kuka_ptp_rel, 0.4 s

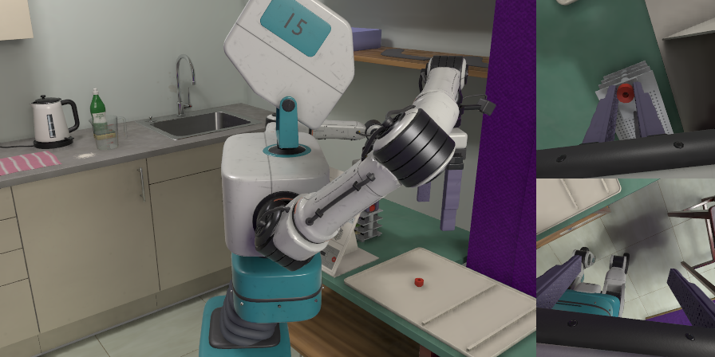R joints 144 37 -105 105 -44 98 -114, 342 -147 406, 0 0 -100, 0 -100 0, 128. L joints 69 87 -73 90 -91 86 -67, 388 555 117, 0 0 -100, -94 -34 0, 23. Torso joints 379. Base. Camera -12 -1095 821, 3 94 -34, 100 -5 -2

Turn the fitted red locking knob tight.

L: PTP_REL {A1 -1.65, A2 -0.09, A3 1.75, A4 -0.47, A5 0.30, A6 0.08, A7 -47.48}
L: GRIP(15.6)
